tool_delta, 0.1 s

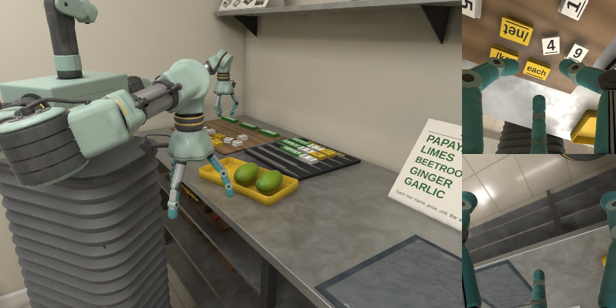R -85 338 641, -1 100 0, 37 0 93, 142, tips 0 -82 147, 71 41 147, -71 41 147. L -35 373 1518, 0 100 1, 100 0 -2, 54, tips 0 35 147, 30 -17 146, -30 -17 146. Base. Camera 523, 0 36 93, 100 0 0

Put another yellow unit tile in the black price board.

R505502497500500500500 L503496501500500500501t500500500i499500500m500500500
